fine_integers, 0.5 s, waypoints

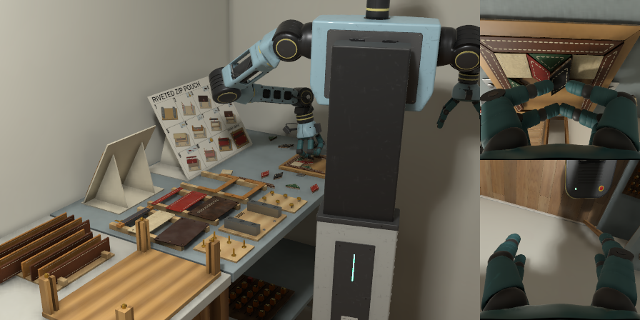R 304 -275 195, 0 0 -100, 0 100 0, 112, tips 19 -66 131, 19 66 131, -19 66 131, -19 -66 131. L 339 191 22, -6 -25 -97, 97 -24 0, 14, tips 19 14 109, 19 -16 109, -19 -6 108, -19 6 108. Base. Camera -1571 -73 739, 90 25 -35, 27 -96 0
30444,-27488,19488,0,-31397,4,11170,1857,-6594,13112,1857,6578,13118,-1857,6578,13118,-1857,-6582,13116,33882,19096,2190,23420,18236,-3003,1373,1855,1421,10882,1857,-1571,10931,-1857,-595,10793,-1857,572,10810,0,0,0

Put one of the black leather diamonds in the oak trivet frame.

30439,-27472,19493,0,-31401,-5,11170,1857,-6583,13116,1857,6567,13122,-1857,6567,13122,-1857,-6567,13123,34045,18970,1700,23418,18238,-3002,0,1855,939,10608,1857,-853,10503,-1857,-133,10490,-1857,116,10521,9,-9,-3
